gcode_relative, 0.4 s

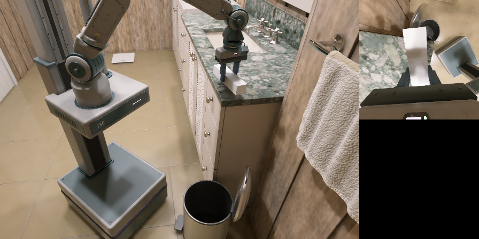R 508 330 931, 1 1 -100, -53 -85 -1, 41. Camera 875 -446 1386, -49 61 -62, 79 61 -1

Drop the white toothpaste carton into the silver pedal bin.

G91 G1 X10.0 Y-70.3 Z-1.8 A0.4 B0.3 C-4.0 S36.3
